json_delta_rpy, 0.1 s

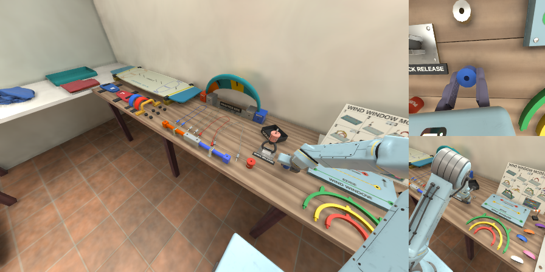R 590 122 860, 40 7 -91, 16 -99 0, 30. Base. Camera 6 235 1459, 58 44 -69, 60 -80 0

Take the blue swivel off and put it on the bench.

{"arm": {"position": {"x": 0.6, "y": 0.4, "z": -0.7}, "grip": 0.36}}
